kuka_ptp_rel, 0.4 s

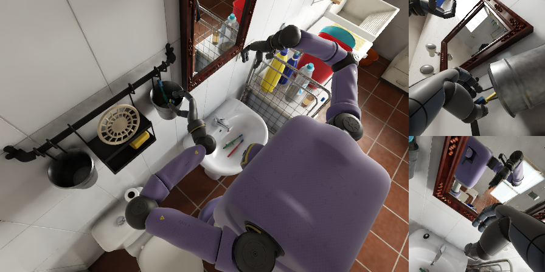R joints 95 69 -70 116 -104 84 -129, 456 -330 1490, 0 9 -100, 100 -7 0, 37, tips 17 14 106, 26 66 107, 7 66 107. L joints 85 28 -94 120 -21 -75 22, 528 46 1509, 95 30 2, -28 90 -34, 26, tips 17 -19 106, 26 -60 106, 7 -60 106. Torso joints 684. Camera 153 354 2173, 27 -37 -89, -73 -68 7

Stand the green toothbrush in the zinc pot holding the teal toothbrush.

R: PTP_REL {A1 -12.77, A2 9.04, A3 -4.43, A4 7.56, A5 -8.88, A6 -14.85, A7 7.08}
R: GRIP(26.0)
R: SET_thumb({thumb_x 0.2, thumb_y 0.8, thumb_z -0.3})
R: SET_index({index_x 0.0, index_y -1.0, index_z 0.0})
R: SET_middle({middle_x 0.0, middle_y -1.0, middle_z 0.0})
L: PTP_REL {A1 2.43, A2 2.72, A3 2.56, A4 3.47, A5 3.66, A6 0.07, A7 -2.10}
